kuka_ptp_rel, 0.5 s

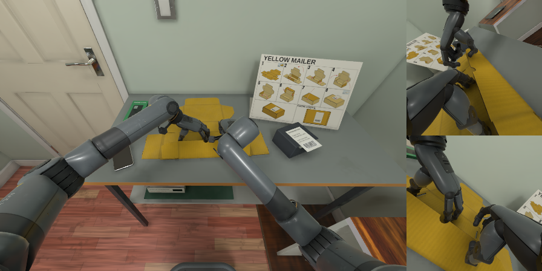R joints 18 18 -33 111 -2 -78 40, 584 -87 50, 16 2 -99, 99 5 16, 20, tips 17 22 106, 26 74 109, 6 44 75, -13 40 67. L joints 48 37 -46 86 83 -65 -43, 603 42 16, 4 -3 -100, -10 99 -3, 96, tips 17 12 121, 29 -106 123, 6 -106 124, -18 -107 121. Torso joints 620. Base. Head 0 47. Camera 126 1 555, 68 0 -73, 0 -100 0

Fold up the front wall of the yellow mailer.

R: PTP_REL {A1 -10.61, A2 7.52, A3 3.89, A4 12.62, A5 6.81, A6 2.10, A7 -7.95}
R: GRIP(21.1)
R: SET_thumb({thumb_x 0.6, thumb_y -4.2, thumb_z 2.5})
L: PTP_REL {A1 -0.01, A2 0.03, A3 0.01, A4 0.13, A5 -0.02, A6 -0.03, A7 0.11}
L: SET_middle({middle_x 0.0, middle_y -0.5, middle_z 1.0})
